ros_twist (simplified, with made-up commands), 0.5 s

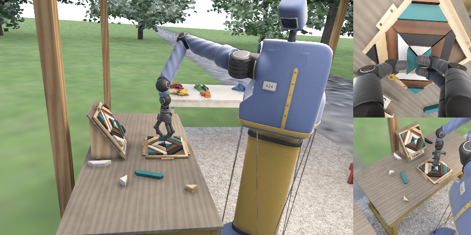R 145 -677 927, 0 0 -100, 14 99 0, 17, tips 0 -21 159, 15 18 161, -15 19 160. Base. Camera 1479 119 1659, -83 -44 -35, -49 87 6

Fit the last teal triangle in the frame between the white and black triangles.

twist: {linear: {x: 0.000, y: -0.001, z: -0.017}, angular: {x: 0.00, y: 0.00, z: 0.00}}
gripper: {position: 0.002}
thumb: {thumb_x: 0.000, thumb_y: 0.000, thumb_z: 0.000}
index: {index_x: 0.000, index_y: 0.000, index_z: 0.000}
middle: {middle_x: 0.000, middle_y: 0.000, middle_z: 0.000}
cmd_vel: {linear: {x: 0.000, y: 0.000}, angular: {z: -0.002}}
